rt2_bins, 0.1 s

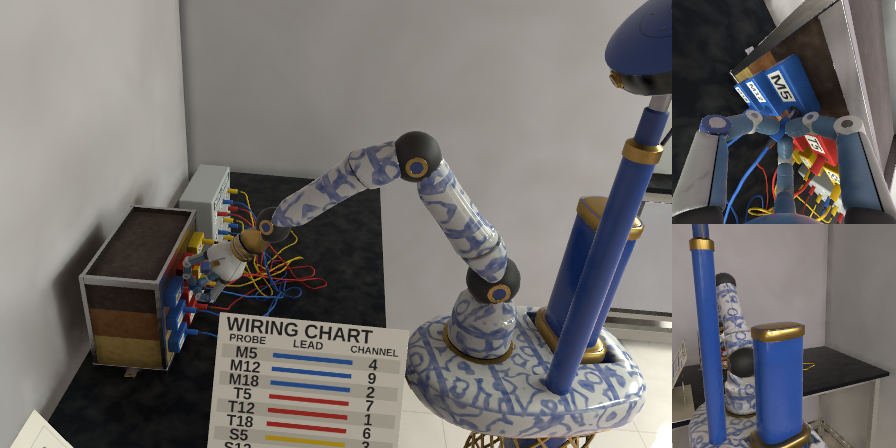R 694 -130 183, 68 -14 -72, 19 -91 36, 10, tips 0 -14 132, 9 5 130, -11 8 132. Base. Camera 595 962 990, -16 -85 -50, -99 15 7

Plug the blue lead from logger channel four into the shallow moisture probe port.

0 128 128 128 128 128 128 255 128 128 128 128 128 128 129 128 127 128 128 128
